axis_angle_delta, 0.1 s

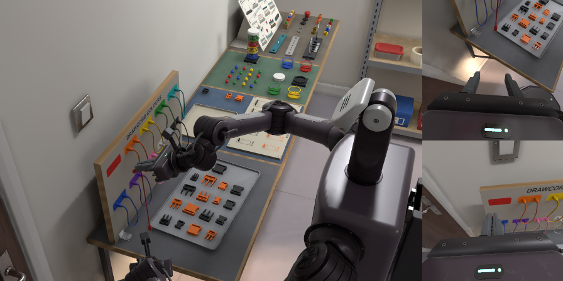R 650 -22 336, 89 5 -44, 5 -100 0, 2. L 549 131 109, 35 -55 -76, -85 -53 0, 56. Base. Camera 43 864 1276, 31 -72 -63, -92 -40 0

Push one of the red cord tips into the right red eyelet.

right position: 0.0 0.0 0.0; gripper: 0.0
left position: 0.0 0.0 0.0
base: 0.0 0.0 0.0
